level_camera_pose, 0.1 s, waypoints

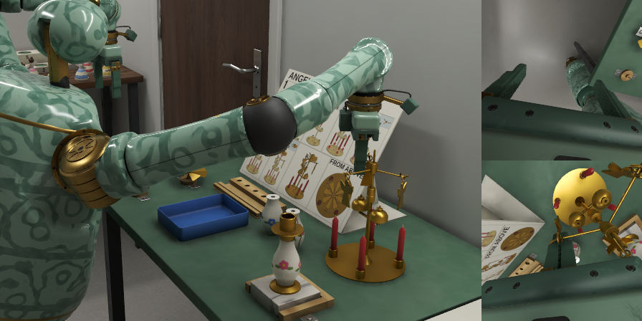R 238 457 1206, 0 100 0, -6 0 -100, 1. L -349 434 1714, 0 100 0, 54 0 -84, 110. Base. Camera 636, 0 35 94, 100 -1 0
R560614551500600500494500400001 L413608679500600500554500416110 B500500500

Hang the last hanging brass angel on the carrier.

R560615551500600500495500400000
